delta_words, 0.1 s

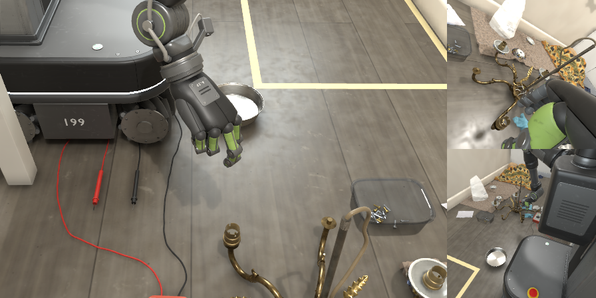R 10 513 516, 0 100 1, 70 1 -72, 52, tips 16 16 113, 26 84 114, 6 84 114, -12 46 64, -26 44 58. Camera 756, 3 71 70, 100 -4 0

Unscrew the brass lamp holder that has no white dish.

R right 3 down 7 near 35 tipnear 1 cw 9 open 1t500500500i500501500m500500500r500500500l501500500
